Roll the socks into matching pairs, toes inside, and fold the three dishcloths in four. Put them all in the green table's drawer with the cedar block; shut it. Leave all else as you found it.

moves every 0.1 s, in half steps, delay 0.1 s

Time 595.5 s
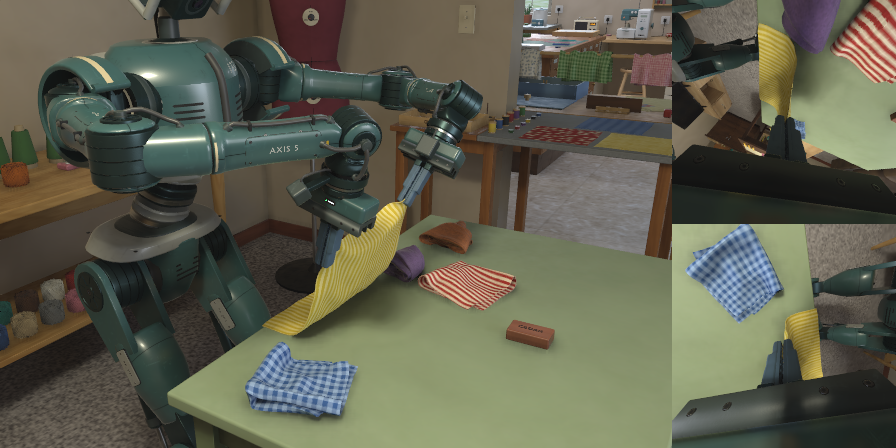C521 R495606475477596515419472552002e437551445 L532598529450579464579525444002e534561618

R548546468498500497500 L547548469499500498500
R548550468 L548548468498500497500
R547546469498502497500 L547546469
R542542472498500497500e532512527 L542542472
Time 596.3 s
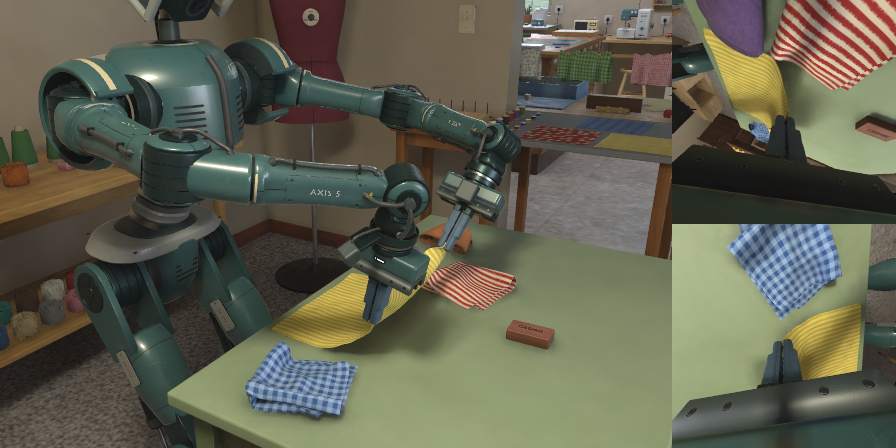C521 R511622465480597513419476553002e448557453 L548614518452580463580522444002e534566602

hold
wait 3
L501500502
hold
hold
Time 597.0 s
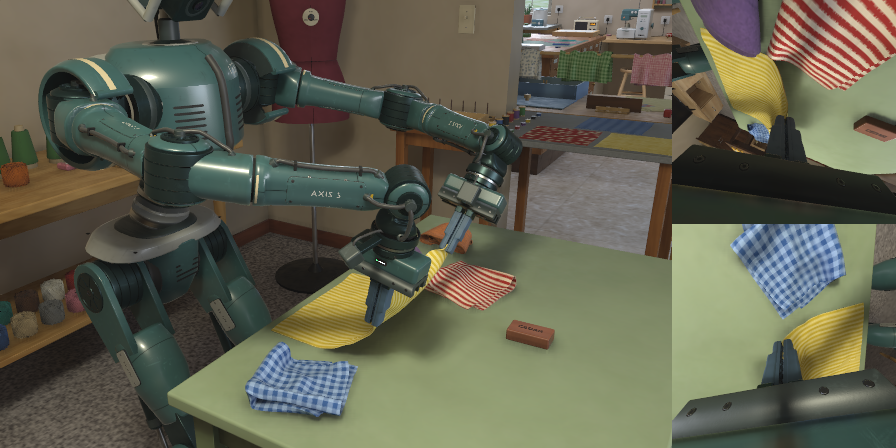C521 R512622465480597513419476553002e448557453 L548614518452580463580522445002e534566602

hold
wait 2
R492494506497500495500 L492494506498502494500
R483488511493500490500 L482486512497502488500
R472480516491500487500 L474480519495502484500
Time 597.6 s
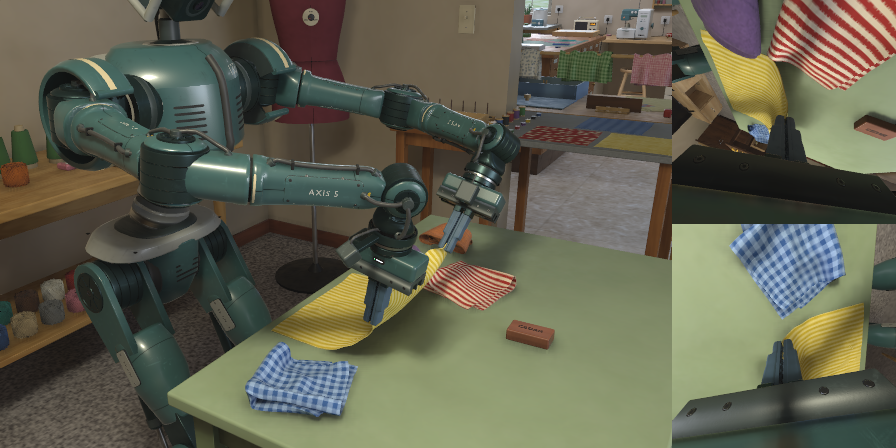C521 R510621466484598511418480554002e445556450 L547613519456581462581518444002e535565606

R469480518492500488500 L469480523495500484500
R467484519492500488500 L468484524495500484500
R465490520492500488500 L466490525495502484500
R467496519490500485500 L464498526493502483500
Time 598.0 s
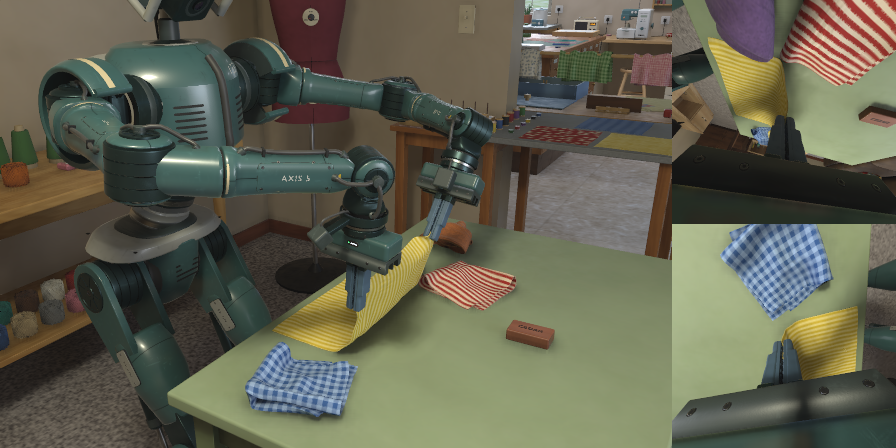C521 R503617470493600504416492554002e436554444 L540610524465584459582506443002e534563618

R468504521488500482500 L464504526491500482500
R468512521487500480500 L463510527490500481500
R467516522488500482500 L461516528488500479500
R465520520488500482500 L460520526488500479500
